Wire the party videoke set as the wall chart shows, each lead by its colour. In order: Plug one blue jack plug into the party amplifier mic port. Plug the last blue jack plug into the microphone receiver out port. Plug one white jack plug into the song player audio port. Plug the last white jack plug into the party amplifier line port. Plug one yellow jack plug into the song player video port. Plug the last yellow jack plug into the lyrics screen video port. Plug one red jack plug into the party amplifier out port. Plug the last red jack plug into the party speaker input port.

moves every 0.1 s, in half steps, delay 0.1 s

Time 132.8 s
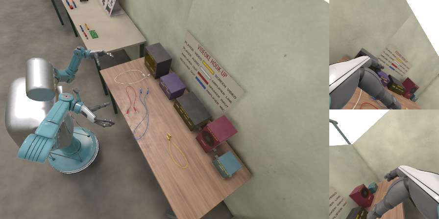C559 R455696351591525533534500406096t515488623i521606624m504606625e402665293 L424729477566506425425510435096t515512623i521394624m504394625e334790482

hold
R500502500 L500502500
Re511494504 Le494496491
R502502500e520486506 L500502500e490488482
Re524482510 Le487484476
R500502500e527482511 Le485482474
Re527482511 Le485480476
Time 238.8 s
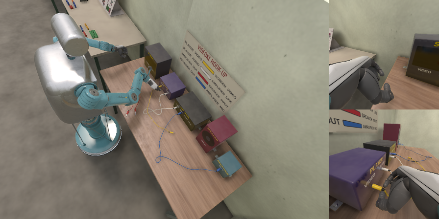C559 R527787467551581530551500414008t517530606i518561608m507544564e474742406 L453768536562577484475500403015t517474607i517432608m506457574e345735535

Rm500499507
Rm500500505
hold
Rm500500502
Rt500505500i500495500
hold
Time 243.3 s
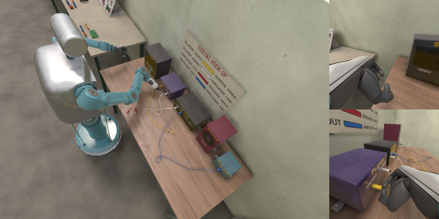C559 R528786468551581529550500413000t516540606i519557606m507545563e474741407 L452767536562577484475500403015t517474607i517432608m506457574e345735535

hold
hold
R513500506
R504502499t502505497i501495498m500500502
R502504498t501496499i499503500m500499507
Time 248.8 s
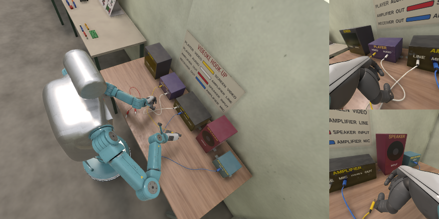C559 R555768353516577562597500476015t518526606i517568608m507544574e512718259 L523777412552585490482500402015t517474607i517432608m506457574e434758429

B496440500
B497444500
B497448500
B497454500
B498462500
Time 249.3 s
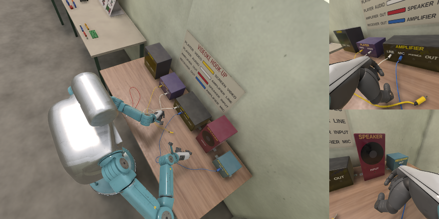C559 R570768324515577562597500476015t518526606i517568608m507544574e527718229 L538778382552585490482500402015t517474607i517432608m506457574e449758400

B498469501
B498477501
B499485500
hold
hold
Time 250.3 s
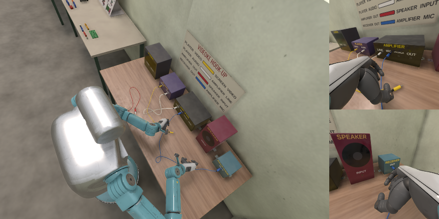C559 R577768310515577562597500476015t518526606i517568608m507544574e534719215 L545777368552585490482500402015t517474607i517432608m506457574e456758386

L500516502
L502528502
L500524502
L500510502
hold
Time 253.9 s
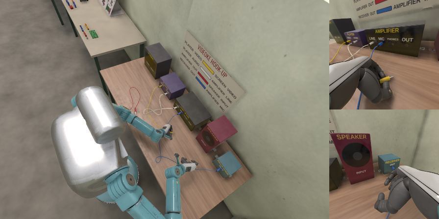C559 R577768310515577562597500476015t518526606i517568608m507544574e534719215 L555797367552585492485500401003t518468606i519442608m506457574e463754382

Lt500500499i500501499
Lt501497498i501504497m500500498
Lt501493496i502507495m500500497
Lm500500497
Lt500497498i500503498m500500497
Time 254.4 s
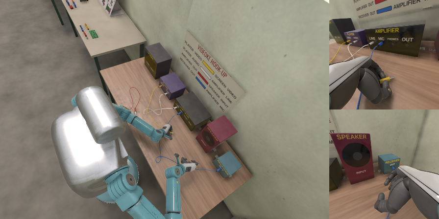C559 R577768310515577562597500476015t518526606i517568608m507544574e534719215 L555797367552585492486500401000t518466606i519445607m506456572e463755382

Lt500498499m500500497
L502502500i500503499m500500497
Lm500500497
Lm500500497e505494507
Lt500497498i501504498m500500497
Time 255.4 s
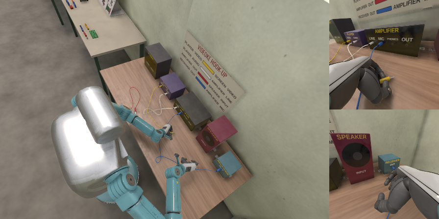C559 R577768310516577562597500476015t518526606i517568608m507544574e534719215 L555797367553585492485500401000t518465606i519445607m506456563e464754383

L500502500t500496497i501505497
L497490507t500494497i501506497
L489466516i501507496
L475450539500498498500t500496498i501505498
L456448568500496498500t500498499i501503499e462500568
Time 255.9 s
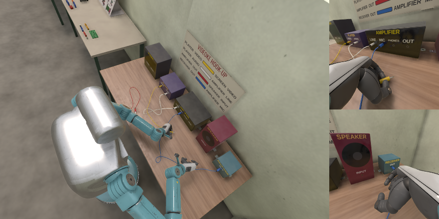C559 R577768310515577562597500476015t518526606i517568608m507544574e535719215 L554794369552585492485500401000t518465606i519445607m506455563e463754385

L441456587500496498500t500497498i501504498e447498582
L437466596500496498500t500496498i501505497e436496580
L435476598500494498500t500495497e429492573
L435482598500494498500t500494497i501506497e426488569
L436484600500494498500t500495497e423482566
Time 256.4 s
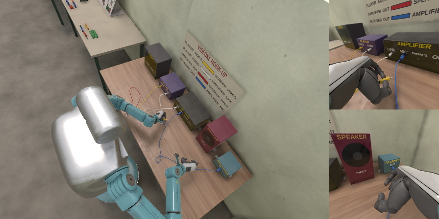C559 R577768310515577562597500476015t518526606i517568608m507544574e534718215 L539784391554584494489500401000t518465606i519445607m506455563e448753405

L436488600t499498499i500503499e418476563
L436490600502496498500e417468557
L433494598502494498500i500503498e416464551
L433494598500494498500e417458547
L433496598500494498500e419452542
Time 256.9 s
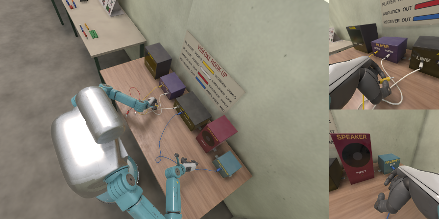C559 R577768310515577562597500476015t518526606i517568608m507544574e534718215 L522780419556582497494500400000t518465606i519445608m506455563e426746422

L434496600500494498500e419446536
L434496600500494498500e424440529
L434498600e429438524
L434500600502494498500e437436520
L433500598502494498500
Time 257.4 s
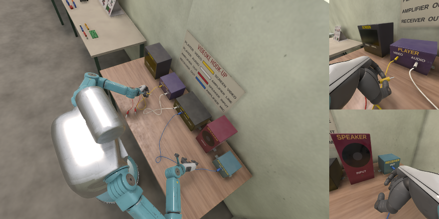C559 R577768310516577562597500476015t518526606i517568608m507544574e534718215 L505779446558582499499500400000t517465606i519445607m506455563e405731431

L433500598500494498500
L434502600500494498500
L434502600
L441500587502496500500
L456500566502496498500
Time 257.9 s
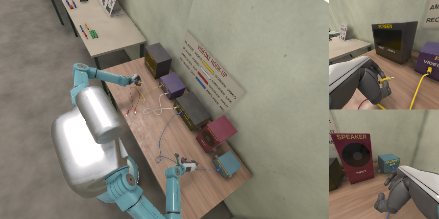C559 R577768310515577562597500476015t518526606i517568608m507544574e534718215 L487780473560580502503500400000t517465606i519445607m506455563e393715434

L475502539
L491500516500498500500
L498500502
hold
hold
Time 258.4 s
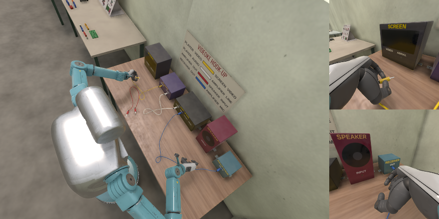C559 R577768310515577562597500476015t518526606i517568608m507544574e534719215 L481780483560580503506500400000t517465606i519445607m506455563e391712435

B500505500
B501517500
B501532500
B501544500
B502549501
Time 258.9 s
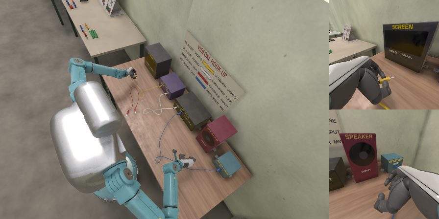C559 R573768318515577562597500476015t518526606i517568608m507544574e531718221 L476779491560580504506500400000t517465606i519445607m506455563e387712441

B502546501
B501536500
B500521500
hold
hold
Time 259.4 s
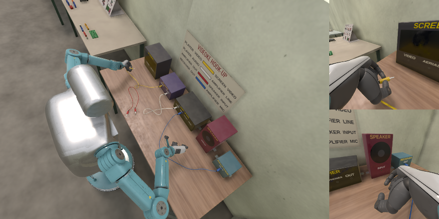C559 R563767336516577562597500476015t518526606i517568608m507544574e521719241 L466780509560580503506500400000t517465606i519445607m506455563e376712460

hold
hold
hold
hold
hold
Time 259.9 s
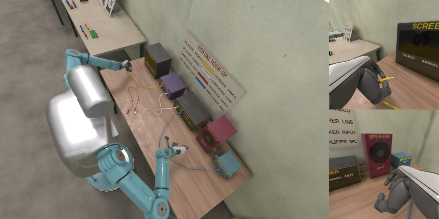C559 R563768335515577562597500476015t518526606i517568608m507544574e521719240 L466780508560580504506500400000t517465606i519445607m506455563e377712459

L514506510500488500500
L530512521500476500500
L548520529500462500500
L555524534500454500500
L555522532500456500500t501497498
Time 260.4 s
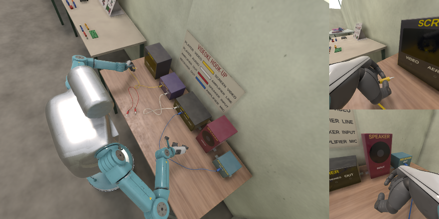C559 R563768335515577562597500476015t518526606i517568608m507544574e521719240 L474783513558580516527500404000t517465606i519445607m506455563e384722459

L546518528500464500500t501496497i501504498
L532512518502474500500t501495497i501505498
L520508510502482500500t500496498
L511504506500490500500t500498499i500503499
L507502503500496500500
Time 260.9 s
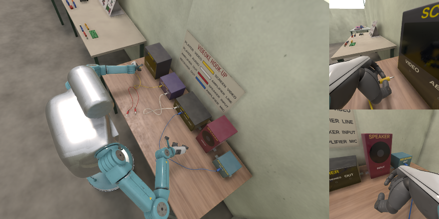C559 R563768335515577562597500476015t518526606i517568608m507544574e521719240 L483787519552580530551500414000t518465606i519445608m506455563e404736455

hold
Lt500498498
hold
hold
hold
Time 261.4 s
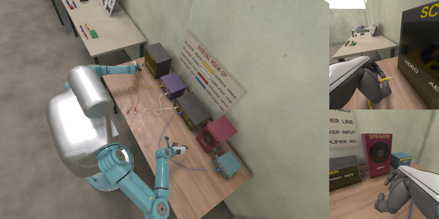C559 R563768335515577562597500476015t518526606i517568608m507544574e521719240 L484787519552580531551500414000t518465606i519445608m506455563e406736455

L510500508499496504500
L521498516497494507500
L536498519495494507500
L541498523495494507500
L536498519495496507500
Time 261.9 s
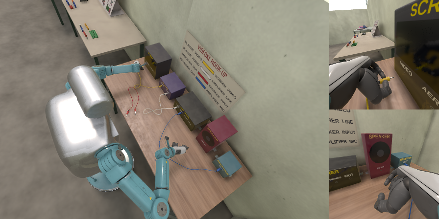C559 R563768335515577562597500476015t518526606i517568608m507544574e521719240 L489787523547583531555500416000t518465606i519445608m506455563e414736454

L527498515497498505500t500497498i501504497
L516498509t500498499i501503498
hold
hold
hold
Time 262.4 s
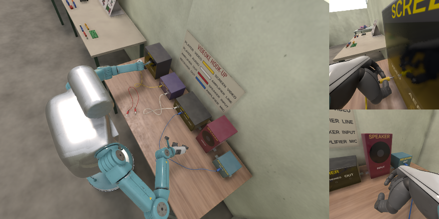C559 R563768335515577562597500476015t518526606i517568608m507544574e521719240 L494786526544585530556500417000t518465606i519445608m506455563e425735453

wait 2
L502500502500498500500
L505500503
L507500505
L507500505
L509500504
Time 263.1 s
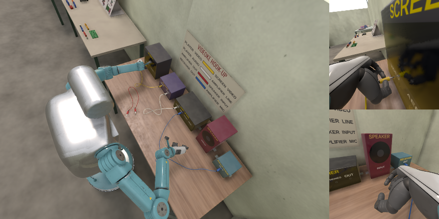C559 R563768335515577562597500476015t518526606i517568608m507544574e521719240 L495786526544585530557500418000t518465606i519445608m506455563e427734452

hold
L504498501
Lt500497498i500504498
L502500502t500496498i500505498
Lt500495497i501506497
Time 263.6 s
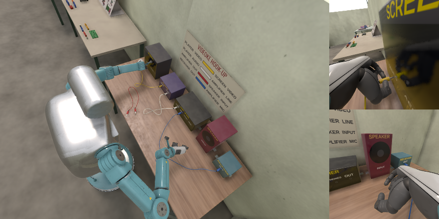C559 R563768335515577562597500476015t518526606i517568608m507544574e521719240 L496786527544585530557500418000t518465606i519445607m506455563e429734452

Lt501494497
Lt501493496i502508496
L502500502503500495500t502487493i503513492m500500501
L504500501508500490500t502484490i503516489
L507498503506500491500t502483490i503518489
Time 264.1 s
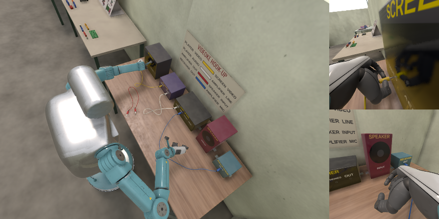C559 R563768335515577562597500476015t518526606i517568608m507544574e521719240 L496786527545584531557500418000t518465606i519445608m506455563e428734452

L511498504t503482490m500500499
L515496505i504518488
L519496504t503482489
L517496503
L519494504
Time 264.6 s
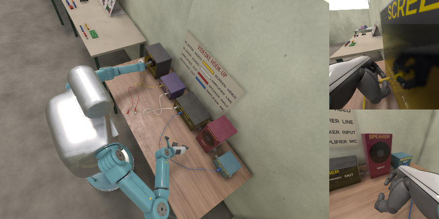C559 R563768335515577562597500476015t518526606i517568608m507544574e521719240 L497786528548581533557500418000t517465606i519445608m506455563e429735451

L523494504
L523494504
hold
hold
hold
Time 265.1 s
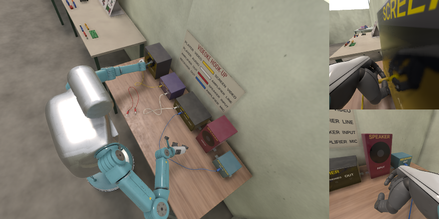C559 R563767335515577562597500476015t518526606i517568608m507544574e521719240 L499786529548581534557500418000t516464605i519445608m506455562e432734451

L508496498t503488494i503513492
L506498499t501497499i501503499
L506498499t500501500i500499500
L506498499t500502500i500499500e501494504
L504498497500500500500t500503500i500499499
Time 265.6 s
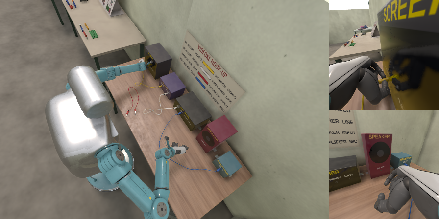C559 R563768335515577562597500476015t518526606i517568608m507544574e521718240 L499786528548581533557500418001t516465606i518443609m506455562e431734451

Lt500503500i500499499
Lt500507502i499492499m500501503
Lt501506501i499490499m500501506
Lt501503500i499492499m500500506
Li500498500m500500506
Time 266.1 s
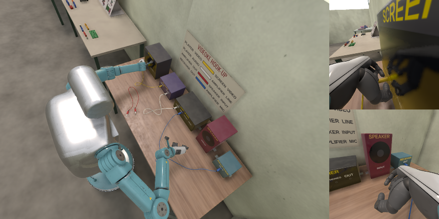C559 R563768335515577562597500476015t518526606i517568608m507544574e521719240 L499786528548581533557500418013t516472607i517434608m506457567e431733452

L496496499t501502500i500499500m500500506
L486476490
L472458481500504500500
L450456473500522500500m500500501
L432464464500544500500
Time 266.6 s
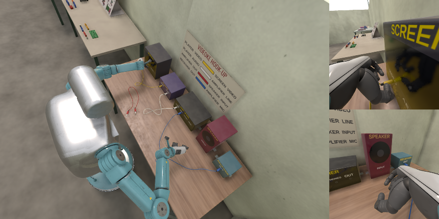C559 R563768335515577562597500476015t518526606i517568608m507544574e521719240 L495780525549581532554500416015t517474606i517432608m506456574e424734454

L425478460498562500500e338450527
L427490459498572502500e351424521
L429498459498576502500e376410512
L434502462498574500500
L448500473498556500500
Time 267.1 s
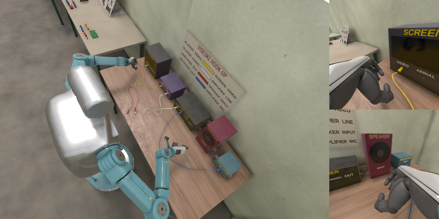C559 R563768335515577562597500476015t518526606i517568608m507544574e521718240 L476776513557582499498500400015t517474606i517432608m506457574e386720460

L464500483500536500500
L475500488500526500500
L477500488498526500500
L477500488498526500500
L477500488500524500500
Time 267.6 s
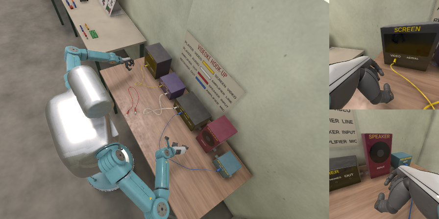C559 R563768335515577562597500476015t518526606i517568608m507544574e521718240 L467776508554582480466499406015t517474606i517432608m506457574e377707461

L476502490500522500500
L478502490500524500500
L479500488500524500500
L479500486500524500500
L479500488500526500500
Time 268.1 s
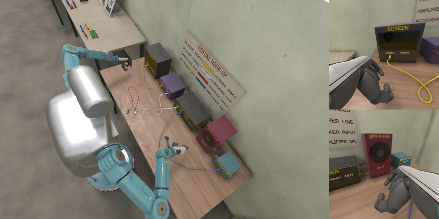C559 R563768335515577562597500476015t518526606i517568608m507544574e521718240 L461776505548582469447500415015t517474606i517432608m506457574e375704460

L479500488500526500500
L468502480500540500500e493514493
L447504469502560500500
L436506464502572500500
L436500465502574500500
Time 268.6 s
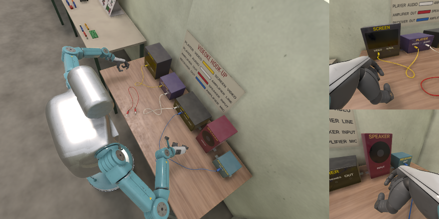C559 R563768335515577562597500476015t518526606i517568608m507544574e521719240 L450777499533582454418500443015t517474606i517432608m506457574e373707459

L445502468500564502500
L459504475500546502500
L477504486500528502500
hold
hold
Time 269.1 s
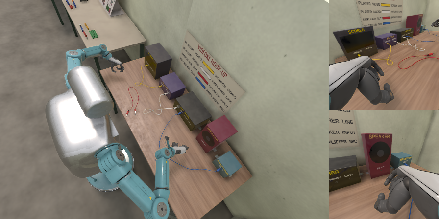C559 R563768335515577562597500476015t518526606i517568608m507544574e521719240 L438777492510583445402501483015t517474606i517432608m506457574e377714459

hold
hold
L500500500
L502500500
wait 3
B500496500
B500487500
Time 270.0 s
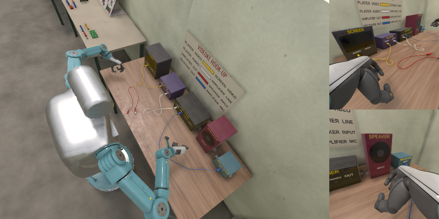C559 R563768335515577562597500476015t518526606i517568608m507544574e521719240 L439777492510583445402500483015t517474606i517432608m506457574e378714459

L502498498 B499476500
B499465500
B499456500
B499448501
B498442501
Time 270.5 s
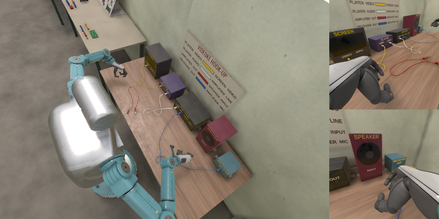C559 R572768320515577562597500476015t518526606i517568608m507544574e528719227 L447777477510583445402500483015t517474606i517432608m506457574e385714446

B498438500
B498436500
B499436501
B499438501
B498443500
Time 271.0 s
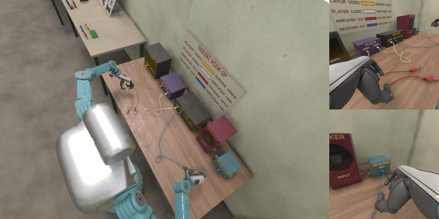C559 R590768289515577562597500476015t518526606i517568608m507544574e546719197 L464777446510583445402500482015t517474606i517432608m506457574e402714416

B498449500
B499456500
B500464500
B500475500
B499486500
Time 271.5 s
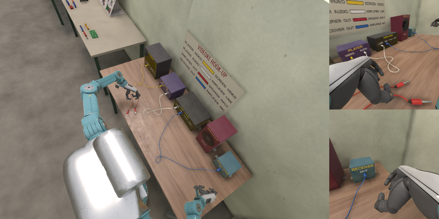C559 R603768267515577563597500476015t518526606i517568608m507544574e559719174 L477777424510583445402500482015t517474606i517432608m506457574e416714392

hold
hold
hold
hold
hold
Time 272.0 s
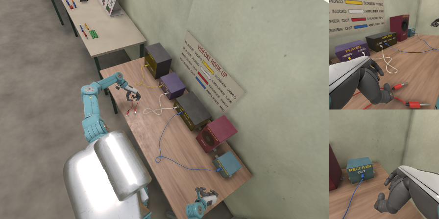C559 R603768266515577562597500476015t518526606i517568608m507544574e561719171 L478777423510583445402500482015t517474606i517432608m506457574e417714389

hold
hold
L502516500
L506530501500502500500
L506524501
L502510502
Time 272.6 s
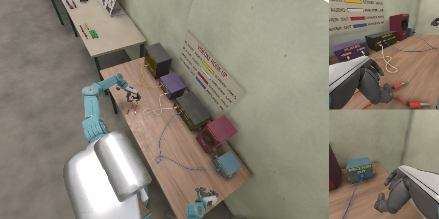C559 R603768265515577562597500476015t518526606i517568608m507544574e561719170 L478780422510583445401500483015t517474606i517432608m506457574e419717389

hold
L500502498
hold
L500500500
hold
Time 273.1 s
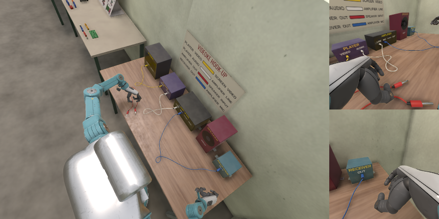C559 R603768265515577562597500476015t518526606i517568608m507544574e561719170 L479782422509583445401500483015t517474606i517432608m506457574e420718389

hold
L498500500
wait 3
L505512485
L510528469500502500500
L514546459
L516560454500502500500
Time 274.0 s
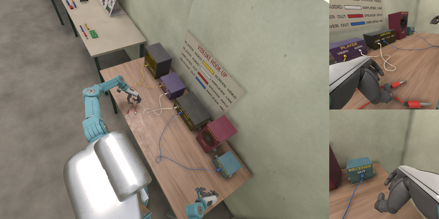C559 R603768265515577562597500476015t518526606i517568608m507544574e561719170 L479785419509583445401500484015t517474606i517432608m506457574e419719388

L512556465
L505542483
L501524496
L500510500
hold
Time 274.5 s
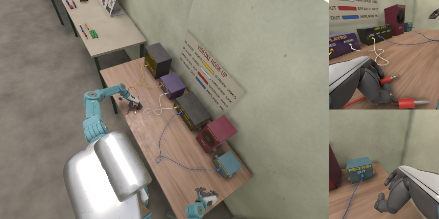C559 R603768265515577562597500476015t518526606i517568608m507544574e561719170 L482797412509583445401500485016t517475606i517432608m506457574e419725386

L500502500
hold
hold
L500502500
L500504500
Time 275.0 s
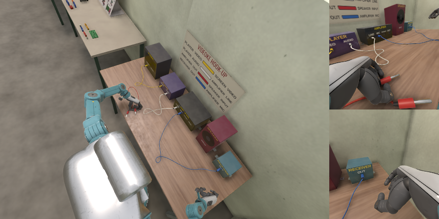C559 R603768265515577562597500476015t518526606i517568608m507544574e561719170 L482797412508583445401500485016t517475606i517432608m506457574e419725386

Lt499499500
hold
hold
Lt500495500i500505500
hold
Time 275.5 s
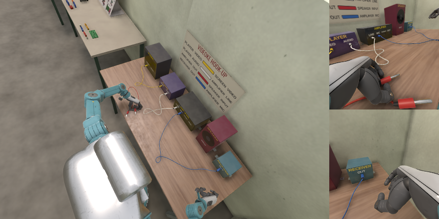C559 R603768265515577562597500476015t518526606i517568608m507544574e561719170 L482797412508583445401500485016t518475606i517432608m506457574e419725386

Li501505500
Li501505500
Li500505500
Lt499497499i500505500
Lt499496499i500505500
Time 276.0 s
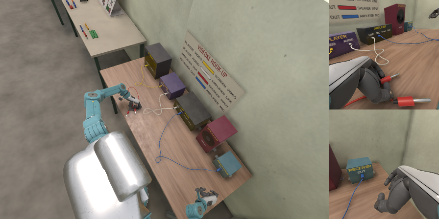C559 R603768265515577562597500476015t518526606i517568608m507544574e561719170 L482797412508583445401500485008t518471607i518440608m506457574e419725386

Lt499495500i500505500
Lt499499500i500502500
Lt500496498i501503498
Lt500492496i501507496m500500497
Lt501490495i502509495
